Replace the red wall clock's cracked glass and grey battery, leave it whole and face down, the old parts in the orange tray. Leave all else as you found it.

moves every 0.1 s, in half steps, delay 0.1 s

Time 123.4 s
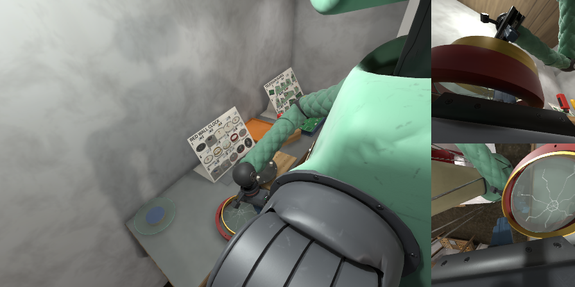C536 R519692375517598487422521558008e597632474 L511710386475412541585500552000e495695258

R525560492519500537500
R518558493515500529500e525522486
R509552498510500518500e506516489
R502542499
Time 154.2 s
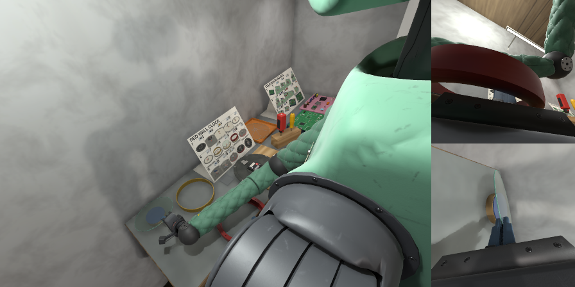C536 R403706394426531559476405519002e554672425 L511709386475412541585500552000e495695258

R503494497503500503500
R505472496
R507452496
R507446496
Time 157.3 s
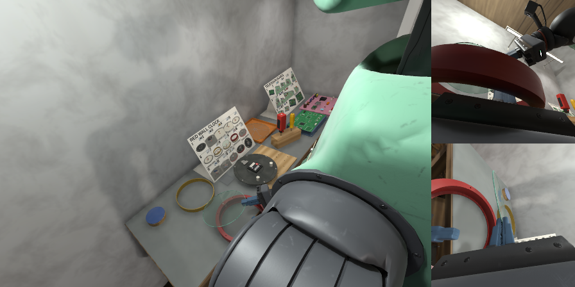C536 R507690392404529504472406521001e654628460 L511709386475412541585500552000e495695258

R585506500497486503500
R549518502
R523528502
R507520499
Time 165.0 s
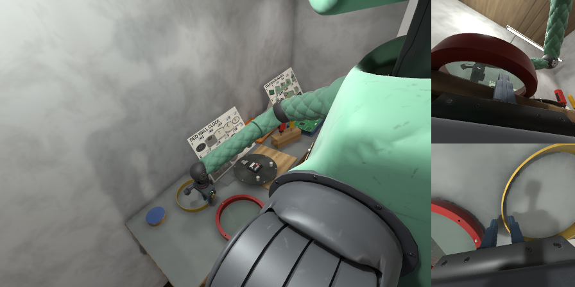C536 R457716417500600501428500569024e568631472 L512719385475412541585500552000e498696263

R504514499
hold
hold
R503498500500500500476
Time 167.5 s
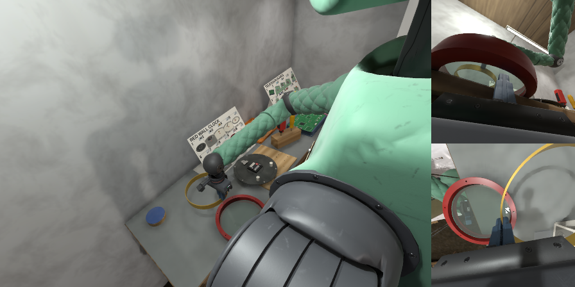C536 R481691401503600498425503566002e580622478 L512719385475412541585500552000e498696263

R605500432496494495500
R601518436496494495500
R597530437496494495500
R588536442497496497500
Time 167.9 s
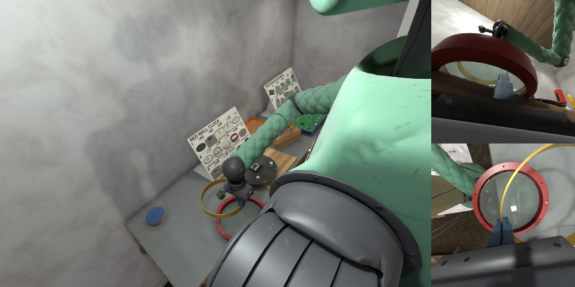C536 R505691385506600495422508562002e591627477 L512719385475412541585500552000e498696263

R574536454499496496500
R552530468
R530530482499498498500
R516530491
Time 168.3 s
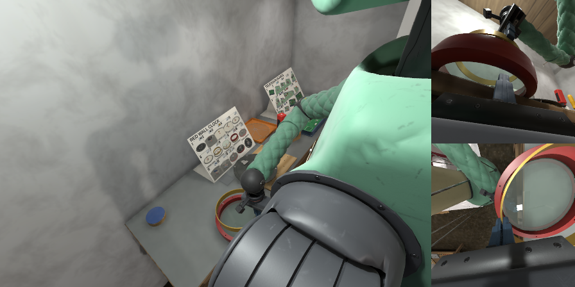C536 R518698376509599494420510560002e596633473 L512719385475412541585500552000e498696263

R507518499
R504504499
hold
hold
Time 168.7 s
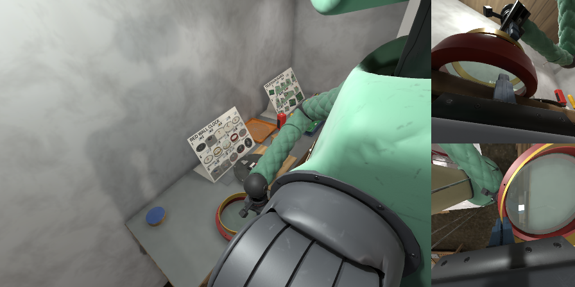C536 R519701375509599494420511559002e597634473 L512719385475412541585500552000e498696263

hold
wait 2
R504508502501500502500
R505518503e490498501
R504524502501500502500
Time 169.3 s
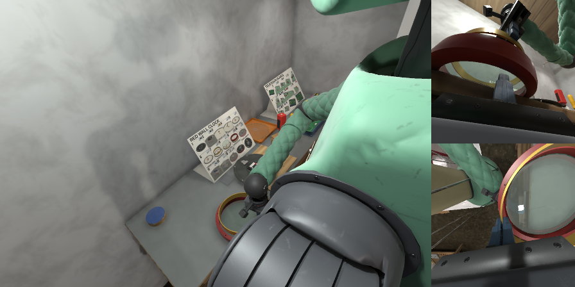C536 R519702375509599494420510559002e597634473 L512719385475412541585500552000e498696263

R501524502
R498518504
R494510508
R492510507501500502500
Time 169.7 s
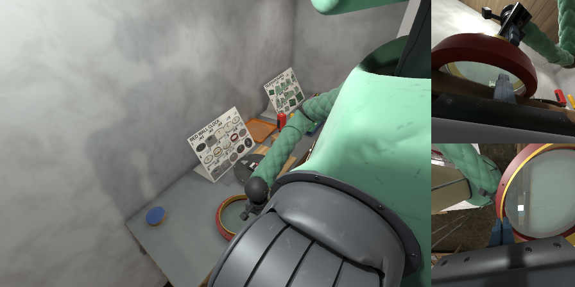C536 R519707376508600495420510559002e597634472 L512719385475412541585500552000e498696263

R497514503504500505500
R501518502504500507500
R503518500
R504516499
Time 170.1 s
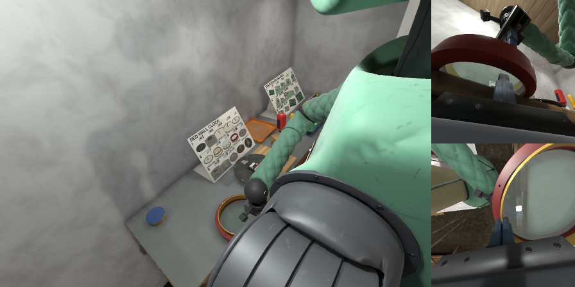C536 R518710377506600496420507559002e598635472 L512719385475412541585500552000e498696263

R504514499499500498500
R504510499
hold
hold
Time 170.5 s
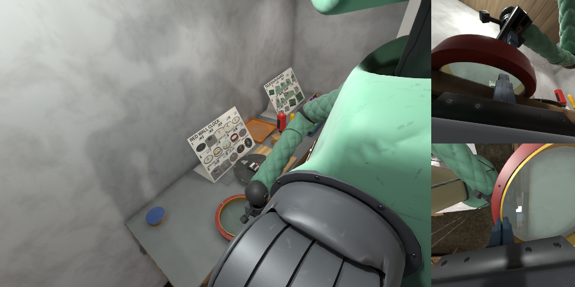C536 R518713376506600496420507559002e598637471 L512719385475412541585500552000e498696263

hold
R503500500500500500515
R503500500500500500514
hold
hold
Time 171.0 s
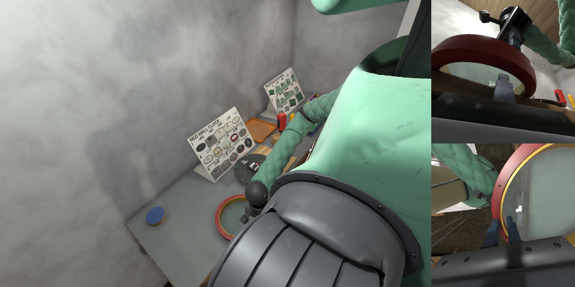C536 R518713376506600496420507559017e598637471 L512719385475412541585500552000e498696263

R503492497501502502500
R503476492503506503500
R504472483505512506528 L503502500
R503482476506518510500 L504508499
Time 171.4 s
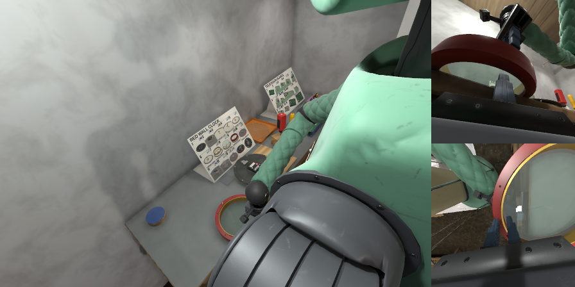C536 R518709375504600497422505562016e598637471 L512719385475412541585500552000e498696263

R504490480505516509500 L506512500
R503496492 L504512502
L504514502
L504520502
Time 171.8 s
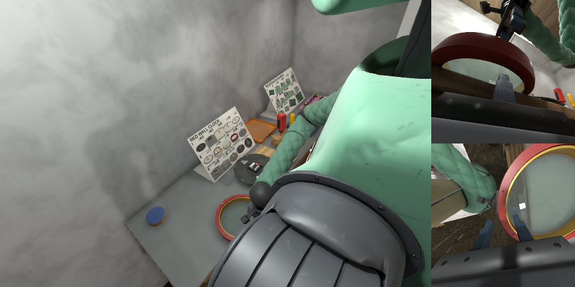C536 R518707372500600500428500569044e598640469 L512722385475412541585500552000e499696265

L504526502
L503532500
L502526499
L501512502
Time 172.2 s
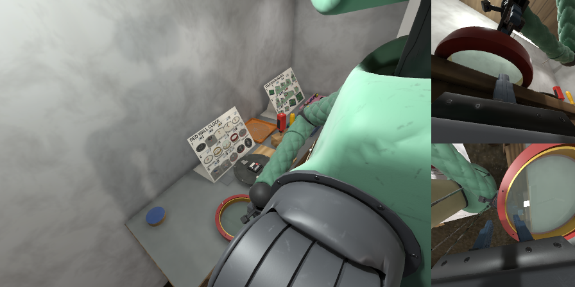C536 R518707372500600500427500569044e598640469 L513727385475412541585500552000e501696268

hold
hold
hold
R502528499
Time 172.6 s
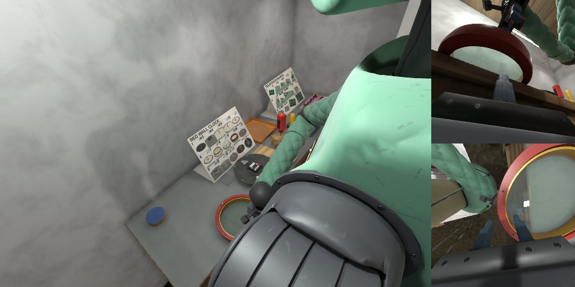C536 R518707372500600500427500569044e598640469 L512729385475412541585500552000e501696270

R500552500
R501548502
R501532502e486504496
R503516500
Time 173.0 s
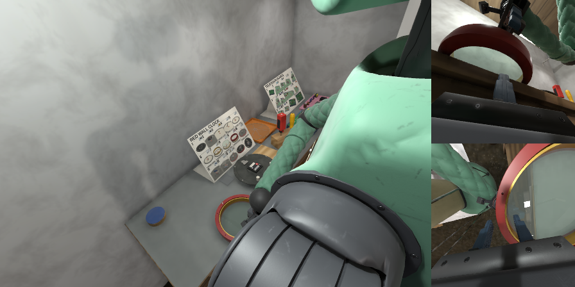C536 R518717372500600500427500569044e599642467 L513729385475412541585500552000e501696269

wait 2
R503500500500500500460
R503500500500500500460
R503500500500500500460
hold
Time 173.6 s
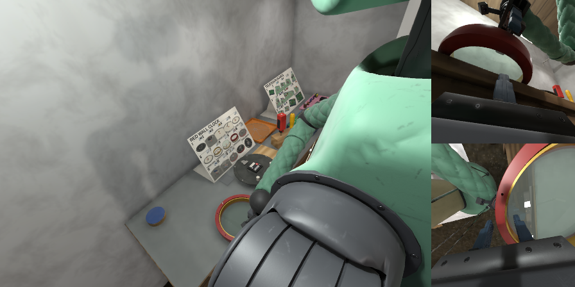C536 R518718372500600500427500569034e599642467 L513729385475412541585500552000e501696269

R503500500501500502477
hold
R503500500500500500500
hold
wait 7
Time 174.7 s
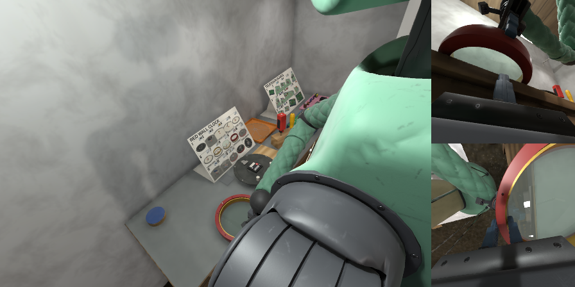C536 R518718372499600500428499569020e599642467 L513729385475412541585500552000e501696269

hold
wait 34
R501500502
R486500515
R470500529
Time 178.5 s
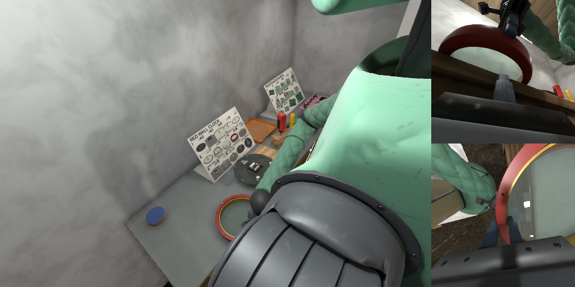C536 R518718372499600500428499569020e599642467 L513729385475412541585500552000e501696269

R462500536
R461500537
R461500537
R463500537
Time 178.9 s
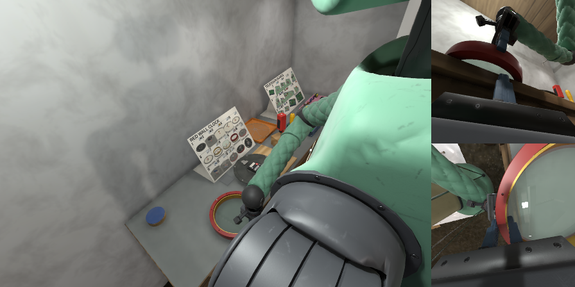C536 R508718381500600500427500569020e595639470 L512729385475412541585500552000e501696270

R465500536
R469500532500500500524
R483500517
hold
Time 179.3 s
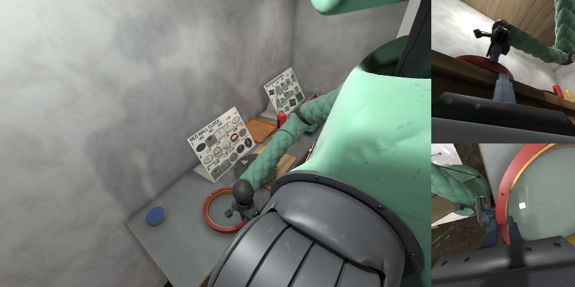C536 R501718388500600500427500569020e593637471 L513729385475412541585500552000e501696269

hold
R503500500
hold
R503494500e481494503
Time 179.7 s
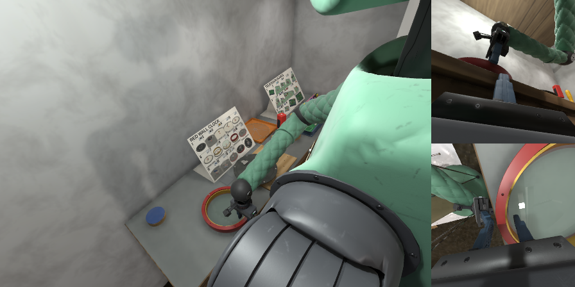C536 R501718388500600500428500569044e593637471 L513729385475412541585500552000e501696269

R503470500
R503444500
R503438500
R502446499
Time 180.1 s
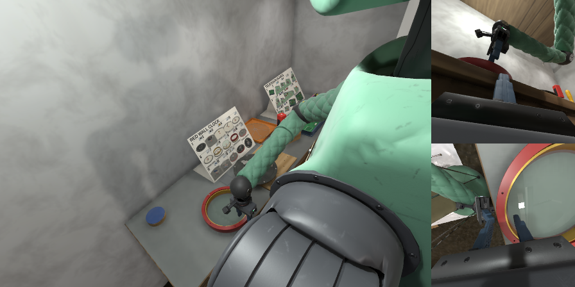C536 R501711388500600500428500569044e592634473 L512729385475412541585500552000e501696269

R504470499
hold
hold
hold
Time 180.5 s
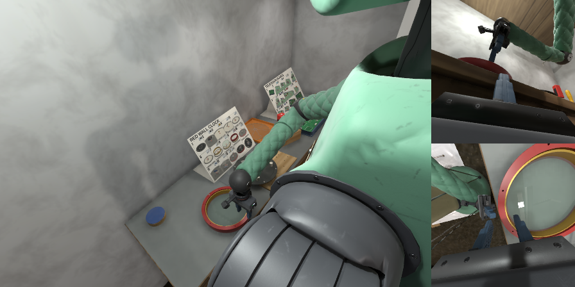C536 R501704388500600500428500569044e592632474 L513729385475412541585500552000e501696269

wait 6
R512490535501520502534
R522482571501542502500
R531478587500550500500
R533476593500554500500e568460518
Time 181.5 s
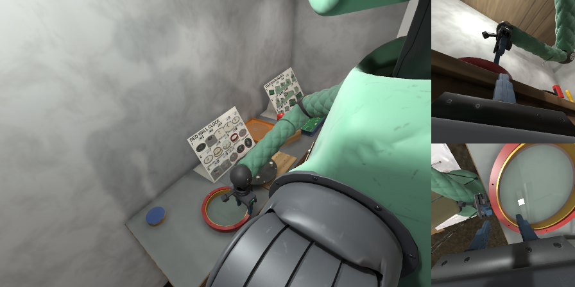C536 R503702395500600500439499579065e600629476 L512729385475412541585500552000e501696269

R530478593500554500500e563458514
R529482597500554500500e562462510
R530488596500554500500
R530492593500554500500 L502500499
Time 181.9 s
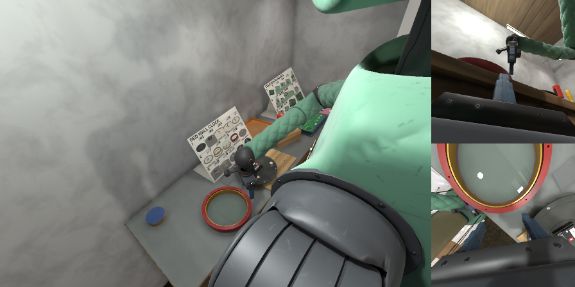C536 R510697416500600500477500597078e618619479 L513729385475412541585500552000e501696269

R531496597502556499500
R532504594500554500500
R529510594500552500500
R529514594500552500500e528478499
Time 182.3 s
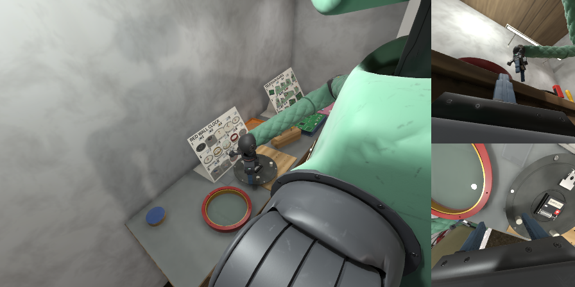C536 R516697437501600500519500598078e633612478 L512729385475412541585500552000e501696269

R530516593500554500500
R529516594503554500500
R527516577503544500500
R521512561501534502500
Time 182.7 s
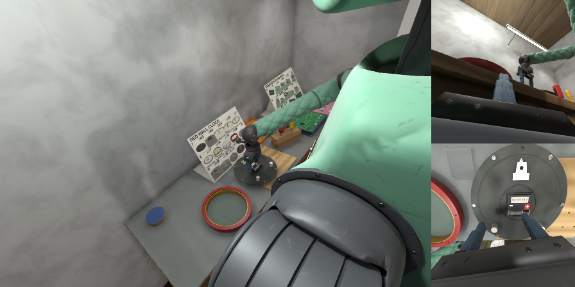C536 R522700458501600500556500583078e642606477 L512729385475412541585500552000e501696269

R513506534500520500500
R506502510500506500500
hold
R502500499
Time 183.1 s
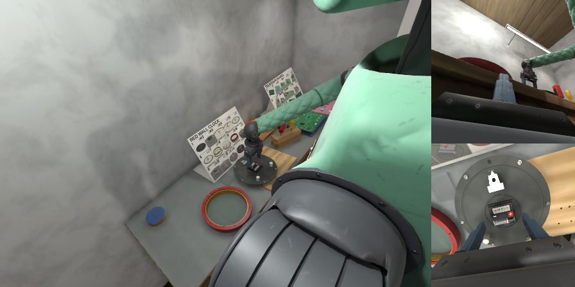C536 R525702466501600500569499572078e645605476 L512729385475412541585500552000e501696269

hold
hold
hold
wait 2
R503518500
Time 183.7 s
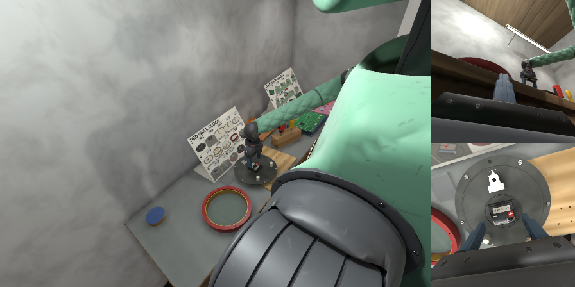C536 R525702466501600500569499572078e645605476 L513729385475412541585500552000e501696269

R503538500
R503544500500500503500
R504540502
R506528500
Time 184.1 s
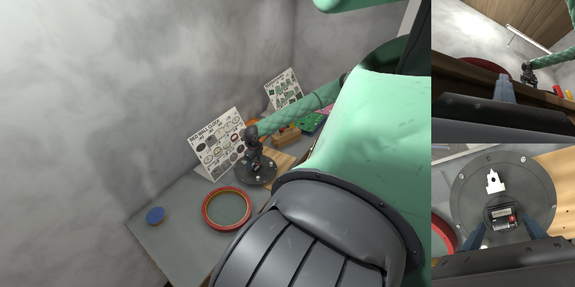C536 R525709466500600500569500572078e644609475 L512729385475412541585500552000e501696269

R503518500
R502510499
hold
hold
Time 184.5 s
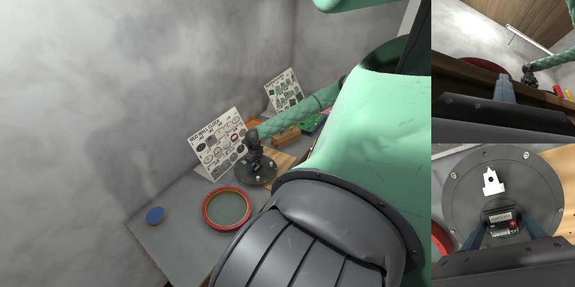C536 R525713466500600500569500572078e643610475 L513729385475412541585500552000e501696269

R503500500500500500460
R503500500500500500460
R503500500500500500460
R503500500500500500490
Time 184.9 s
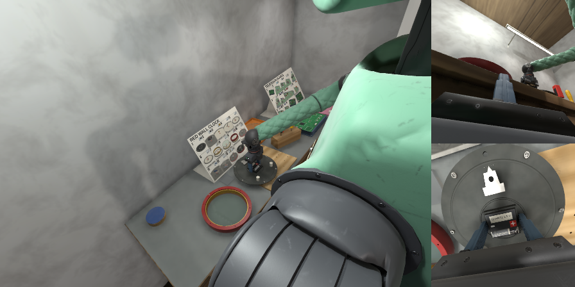C536 R525713466500600500569500572062e643610475 L513729385475412541585500552000e501696269

R503498500500500500490
R503484500500500500490
R503468500e487492509
R503454500
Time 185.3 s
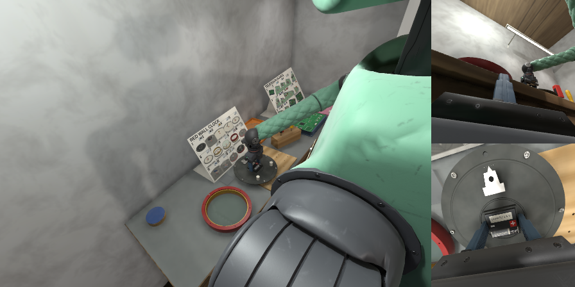C536 R525711466500600500569500572062e644610475 L512729385475412541585500552000e501696269

R503450500
R503466500
R503488500
hold
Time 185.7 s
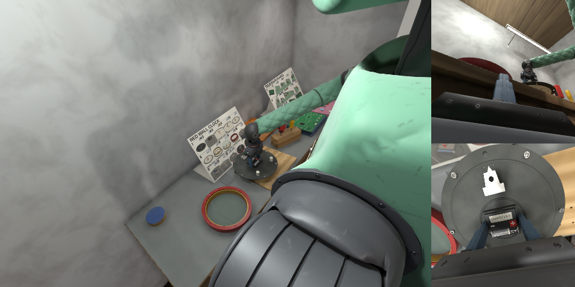C536 R525703466500600500569500572062e645605476 L513729385475412541585500552000e501696269

hold
hold
R481488472
R459476440
R447470424
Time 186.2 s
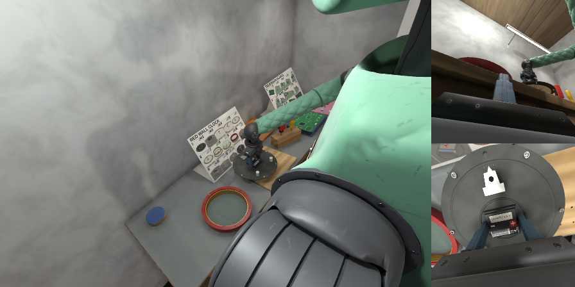C536 R522701462500600500569500572062e641608477 L513729385475412541585500552000e501696269

R443472422e426540509
R443476422500498500500e419542507
R442478418e413546504
R444484417e411552498
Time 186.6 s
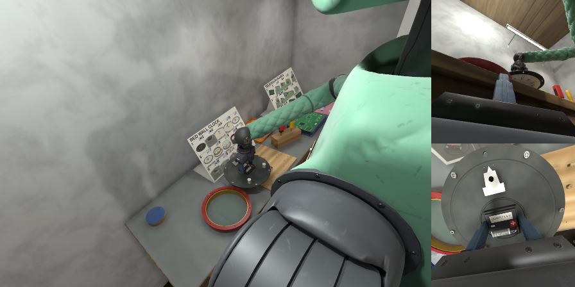C536 R508695445500600500569500573062e627616478 L512729385475412541585500552000e501696269

R442490418e405552495
R442500418498498501500e403552489
R442506418e403554483
R442510418e399554479
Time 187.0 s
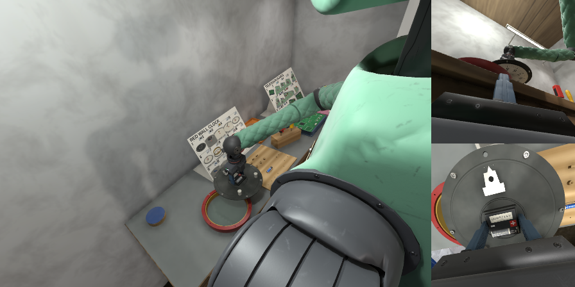C536 R495695427500600500568500573062e609627476 L512729385475412541585500552000e501696269

R445516421e404552475
R451524428e411550471
R460530442e427544471
R478538466e452532475
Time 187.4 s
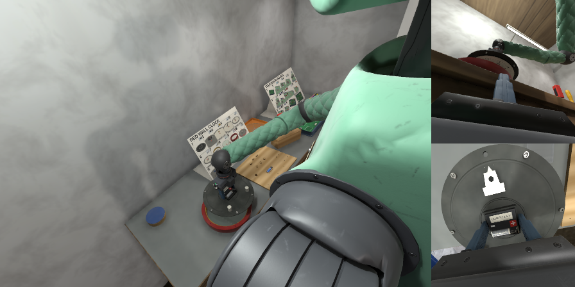C536 R483698412500600500568500573062e595635472 L512729385475412541585500552000e501696269

R495546488
R503538497
R504526502
hold
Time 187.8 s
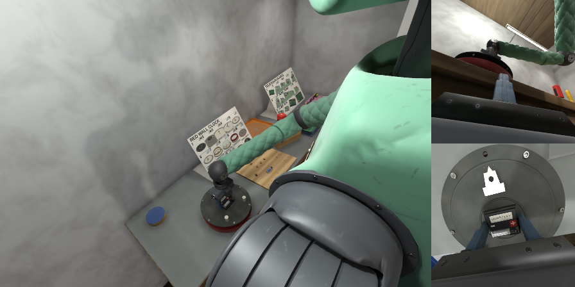C536 R480708408500600500568500573062e591641468 L513729385475412541585500552000e501696269

R503502500
R502498499
hold
hold
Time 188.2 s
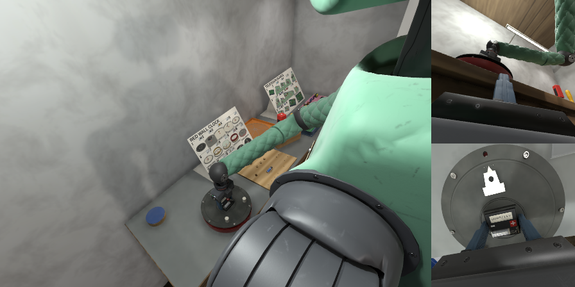C536 R480709408500600500568500573062e591641468 L512729385475412541585500552000e501696269

hold
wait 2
R503502500500498500500
R503508500
R503510500
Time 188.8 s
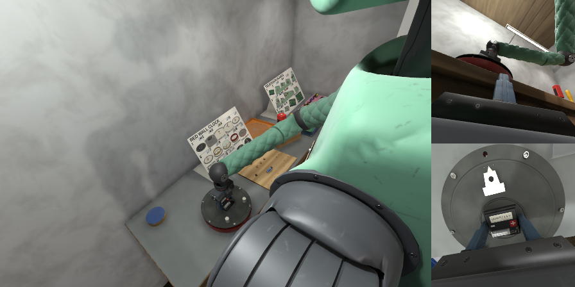C536 R480710408500600500567500574062e591641468 L512729385475412541585500552000e501696269

R503508500
R503506500
R503508500
hold
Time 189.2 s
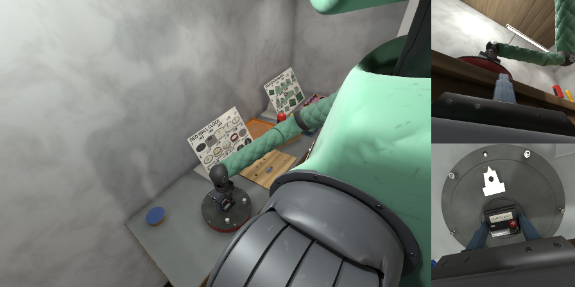C536 R480712408500600500567500574062e592642467 L513729385475412541585500552000e501696269

hold
hold
hold
hold
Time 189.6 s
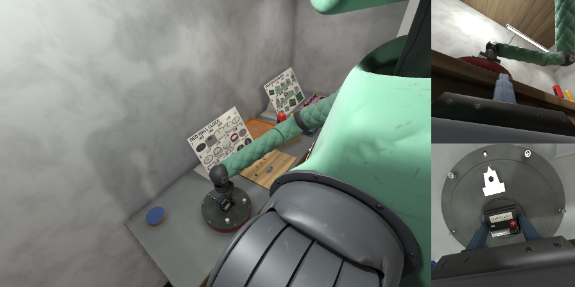C536 R480712408500600500567500574062e591642467 L512729385475412541585500552000e501696269

R504504499
hold
hold
hold
hold
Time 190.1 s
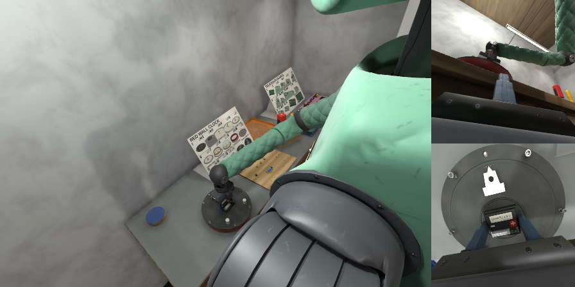C536 R480712408500600500567500574062e592642467 L513729385475412541585500552000e501696269

R503498500
hold
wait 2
R503498500500500500516
R503500500
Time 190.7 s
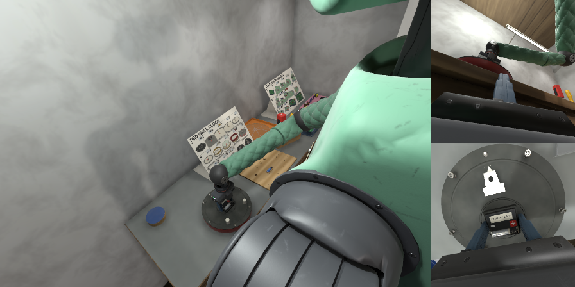C536 R480712408500600500567500574062e592642467 L512729385475412541585500552000e501696269

hold
hold
hold
R504484499
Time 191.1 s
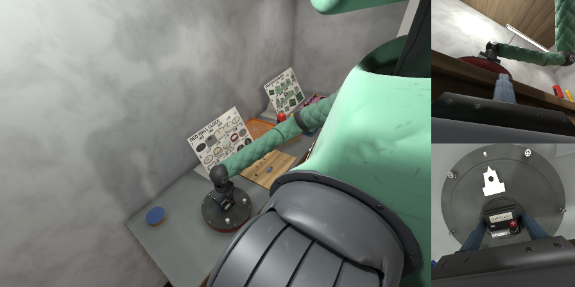C536 R480712408500600500567500574078e592642467 L513729385475412541585500552000e501696269

R509464495501500502476
R515456490
R521462484
R518476487
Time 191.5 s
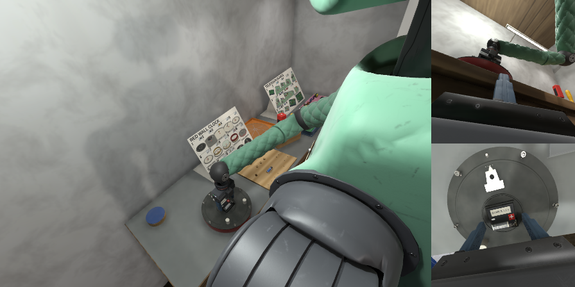C536 R482705406499600500567500574068e593640469 L512729385475412541585500552000e501696269

R510492494
hold
hold
hold
